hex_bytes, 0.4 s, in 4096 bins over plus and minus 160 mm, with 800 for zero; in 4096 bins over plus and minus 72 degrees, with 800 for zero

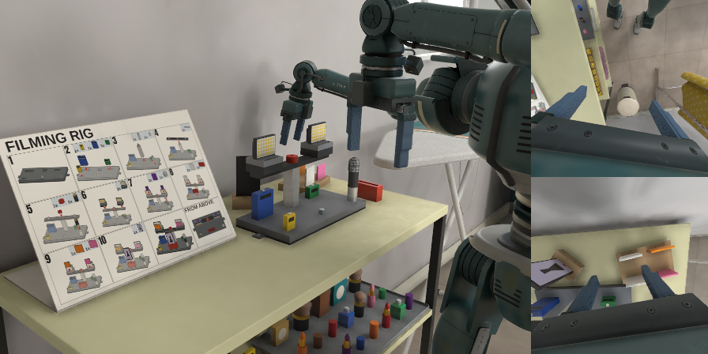R 81 366 1631, -18 98 9, 53 2 85, 75. L 181 211 855, 0 100 0, 46 0 -89, 110. Base. Camera 534, 0 29 96, 100 -1 0

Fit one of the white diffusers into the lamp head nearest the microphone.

75B922A857EE86B7E7525800800800800800800000800800800
